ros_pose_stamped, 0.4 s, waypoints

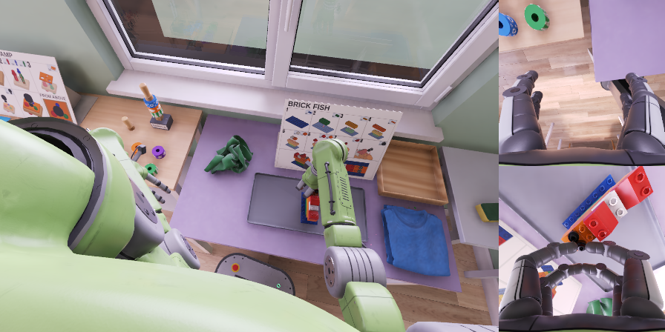R 477 -72 92, 0 0 -100, -89 46 0, 10, tips 18 -13 131, 18 13 131, -18 6 131, -18 -6 131. L 234 445 197, 0 0 -100, 0 -100 0, 126, tips 18 74 147, 18 -74 147, -18 -74 147, -18 74 147. Base. Camera 92 24 892, 43 16 -89, 35 -94 0
right_pose: {position: {x: 0.4771, y: -0.0716, z: 0.0919}, orientation: {x: -0.519, y: 0.855, z: 0.001, w: 0.000}}
right_gripper: {position: 0.0095}
right_thumb: {thumb_x: 0.0185, thumb_y: -0.0127, thumb_z: 0.1307}
right_index: {index_x: 0.0184, index_y: 0.0128, index_z: 0.1309}
right_middle: {middle_x: -0.0184, middle_y: 0.0058, middle_z: 0.1306}
right_ring: {ring_x: -0.0184, ring_y: -0.0055, ring_z: 0.1309}
left_pose: {position: {x: 0.2339, y: 0.4451, z: 0.1966}, orientation: {x: 1.000, y: 0.000, z: -0.001, w: 0.000}}
left_gripper: {position: 0.1261}
left_thumb: {thumb_x: 0.0185, thumb_y: 0.0740, thumb_z: 0.1466}
left_index: {index_x: 0.0184, index_y: -0.0741, index_z: 0.1465}
left_middle: {middle_x: -0.0184, middle_y: -0.0741, middle_z: 0.1465}
left_ring: {ring_x: -0.0184, ring_y: 0.0741, ring_z: 0.1465}
base: {forward: 0.0000, left: 0.0000, turn_left: 0.000}

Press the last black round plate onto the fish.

right_pose: {position: {x: 0.4770, y: -0.0714, z: 0.0894}, orientation: {x: -0.519, y: 0.855, z: 0.001, w: 0.000}}
right_gripper: {position: 0.0000}
right_thumb: {thumb_x: 0.0184, thumb_y: -0.0057, thumb_z: 0.1267}
right_index: {index_x: 0.0184, index_y: 0.0038, index_z: 0.1268}
right_middle: {middle_x: -0.0184, middle_y: -0.0032, middle_z: 0.1256}
right_ring: {ring_x: -0.0184, ring_y: 0.0044, ring_z: 0.1249}
left_pose: {position: {x: 0.2340, y: 0.4451, z: 0.1965}, orientation: {x: 1.000, y: 0.000, z: 0.000, w: 0.000}}
base: {forward: -0.0001, left: -0.0002, turn_left: 0.000}
